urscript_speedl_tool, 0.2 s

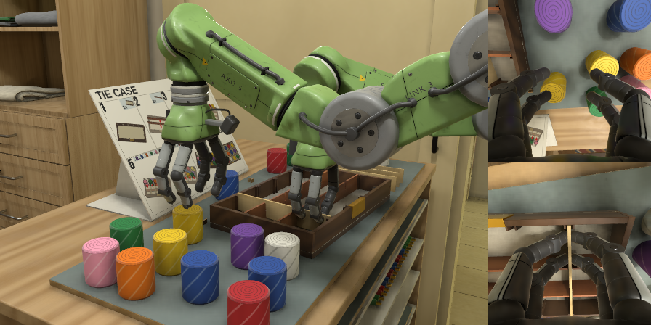R 126 326 809, -2 100 -1, -59 -2 -81, 0, tips 18 -6 145, 18 7 145, -18 7 146, -18 -7 146. L -84 261 744, 0 100 0, -60 1 -80, 52, tips 18 34 147, 18 -34 147, -18 -34 147, -18 34 147. Base. Camera 386, 0 27 96, 100 0 0

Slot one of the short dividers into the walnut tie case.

speedl(in_tool([0.000, -0.002, 0.014, 0.00, 0.00, 0.00]), a=5) # right
rq_move(255) # right
set_thumb([0.000, 0.000, 0.000]) # right
set_index([0.000, 0.000, 0.000]) # right
set_middle([0.000, 0.000, 0.000]) # right
set_ring([0.000, 0.000, 0.000]) # right
speedl(in_tool([0.000, 0.000, 0.000, 0.00, 0.00, 0.00]), a=5) # left
rq_move(150) # left
set_thumb([0.000, 0.000, 0.000]) # left
set_index([0.000, 0.000, 0.000]) # left
set_middle([0.000, 0.000, 0.000]) # left
set_ring([0.000, 0.000, 0.000]) # left
set_base([0.000, 0.000, 0.00])
